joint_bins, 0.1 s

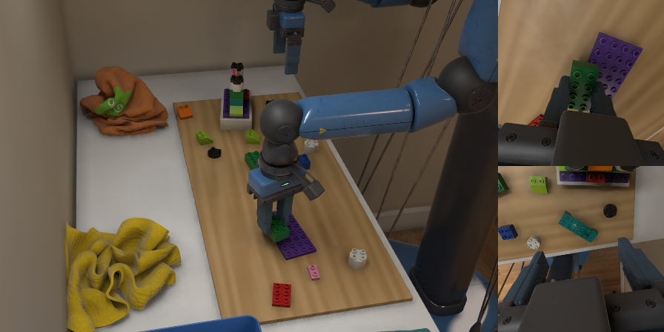R joints -1 -18 126 0 -109 1, 318 -211 183, 0 0 -100, 0 -100 0, 94. L joints -4 2 86 0 -87 -68, 441 193 59, 0 0 -100, -95 -32 0, 31. Torso joints 782. Base. Camera 693 989 825, -19 -77 -61, -98 22 4

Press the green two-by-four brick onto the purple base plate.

128 128 128 128 128 128 255 126 124 130 128 130 122 1 128 128 128 128
